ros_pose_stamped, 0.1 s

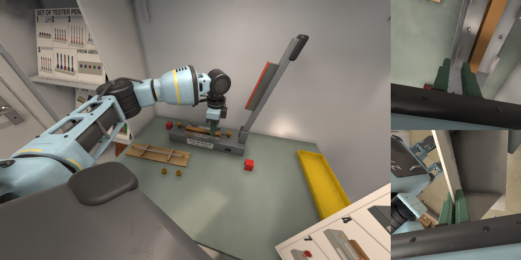R 353 -311 281, -41 28 -87, 72 -49 -50, 3. L 576 253 122, 1 -1 -100, 94 34 1, 20. Base. Head 37 39. Camera 174 51 483, 62 46 -63, 60 -80 0
right_pose: {position: {x: 0.3526, y: -0.3113, z: 0.2812}, orientation: {x: -0.854, y: -0.452, z: 0.122, w: 0.228}}
right_gripper: {position: 0.0027}
left_pose: {position: {x: 0.5760, y: 0.2534, z: 0.1222}, orientation: {x: 0.573, y: 0.820, z: -0.001, w: 0.006}}
left_gripper: {position: 0.0201}
base: {forward: 0.0000, left: 0.0000, turn_left: 0.000}
head: {pan: 0.641, tilt: 0.681}

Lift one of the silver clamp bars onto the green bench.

right_pose: {position: {x: 0.3525, y: -0.3113, z: 0.2820}, orientation: {x: -0.853, y: -0.452, z: 0.123, w: 0.230}}
right_gripper: {position: 0.0003}
left_pose: {position: {x: 0.5757, y: 0.2537, z: 0.1181}, orientation: {x: 0.573, y: 0.820, z: 0.000, w: 0.008}}
base: {forward: -0.0001, left: 0.0000, turn_left: 0.000}
head: {pan: 0.640, tilt: 0.680}
